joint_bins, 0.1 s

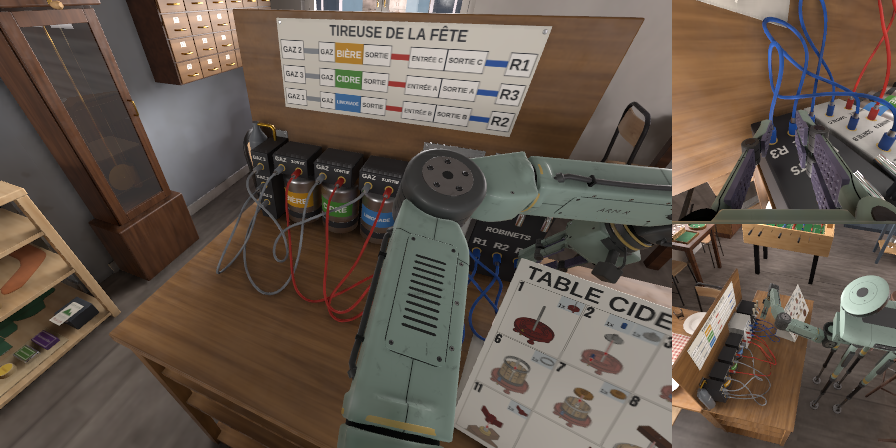R joints -11 110 96 85 -89 -108 -65, 762 -187 134, 22 46 -86, 1 88 47, 30. Torso joints 602. Base. Camera 236 32 563, 72 30 -63, 38 -92 0

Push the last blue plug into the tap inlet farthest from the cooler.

116 133 118 135 121 128 130 64 129 128 128 128
